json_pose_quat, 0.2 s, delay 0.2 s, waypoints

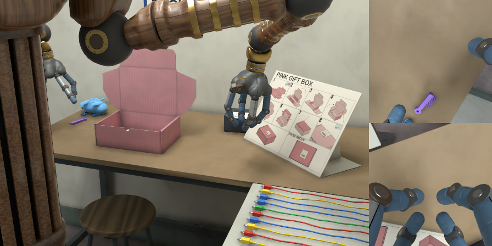R 591 -294 167, -1 18 -98, 68 72 12, 31, tips 0 -26 179, 25 0 179, 0 25 178, -26 0 178. L 406 494 140, 7 -12 -99, -99 10 -8, 128, tips 0 79 179, 146 0 158, 0 -69 179, -144 0 159. Base. Camera -573 -1030 626, 72 62 -32, 65 -76 -1
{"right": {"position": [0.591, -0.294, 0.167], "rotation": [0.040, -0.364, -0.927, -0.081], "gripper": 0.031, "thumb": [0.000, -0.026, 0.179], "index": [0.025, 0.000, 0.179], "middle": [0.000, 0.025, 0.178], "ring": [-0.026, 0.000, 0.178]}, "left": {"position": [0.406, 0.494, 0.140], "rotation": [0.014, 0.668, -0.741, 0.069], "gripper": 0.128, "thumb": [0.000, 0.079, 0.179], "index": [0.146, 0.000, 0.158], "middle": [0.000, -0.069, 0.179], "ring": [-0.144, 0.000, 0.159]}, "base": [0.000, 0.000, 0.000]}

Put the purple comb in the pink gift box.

{"right": {"rotation": [0.039, -0.364, -0.927, -0.083], "thumb": [0.000, -0.025, 0.179], "index": [0.026, 0.000, 0.178], "middle": [0.000, 0.025, 0.179], "ring": [-0.026, 0.000, 0.179]}, "left": {"position": [0.418, 0.509, 0.136], "rotation": [0.011, 0.716, -0.696, 0.062], "gripper": 0.097, "thumb": [0.000, 0.064, 0.179], "index": [0.146, 0.000, 0.157], "middle": [0.000, -0.050, 0.179], "ring": [-0.146, 0.000, 0.157]}}
